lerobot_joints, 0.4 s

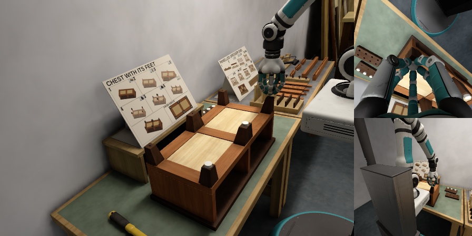R joints 7 -4 142 0 42 -85, 372 -39 1010, 0 0 -100, 21 98 0, 19, tips 0 -19 146, 18 -6 147, 10 14 147, -10 13 147, -16 -5 147. Torso joints 714. Base. Camera -42 982 1457, 62 -64 -46, -75 -65 -11
{"j1.pos": 7.3, "j2.pos": -4.0, "j3.pos": 142.0, "j4.pos": 0.0, "j5.pos": 42.0, "j6.pos": -85.0, "grip.pos": 12, "thumb_x.pos": 0.0, "thumb_y.pos": -18.5, "thumb_z.pos": 146.3, "index_x.pos": 17.7, "index_y.pos": -6.1, "index_z.pos": 146.7, "middle_x.pos": 10.1, "middle_y.pos": 14.1, "middle_z.pos": 146.8, "ring_x.pos": -9.5, "ring_y.pos": 13.3, "ring_z.pos": 146.8, "little_x.pos": -16.0, "little_y.pos": -5.4, "little_z.pos": 146.9, "t1.pos": 714.4, "forward.pos": 0.0, "left.pos": 0.0, "turn_left.pos": 0.0}

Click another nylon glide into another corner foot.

{"j1.pos": 7.3, "j2.pos": -2.7, "j3.pos": 142.4, "j4.pos": 0.0, "j5.pos": 40.2, "j6.pos": -84.9, "grip.pos": 3, "thumb_x.pos": 0.0, "thumb_y.pos": -15.6, "thumb_z.pos": 144.8, "index_x.pos": 13.2, "index_y.pos": -3.8, "index_z.pos": 144.3, "middle_x.pos": 7.4, "middle_y.pos": 9.8, "middle_z.pos": 144.3, "ring_x.pos": -6.9, "ring_y.pos": 10.0, "ring_z.pos": 144.8, "little_x.pos": -11.6, "little_y.pos": -3.2, "little_z.pos": 144.4, "t1.pos": 714.4, "forward.pos": 0.0, "left.pos": -0.1, "turn_left.pos": 0.0}
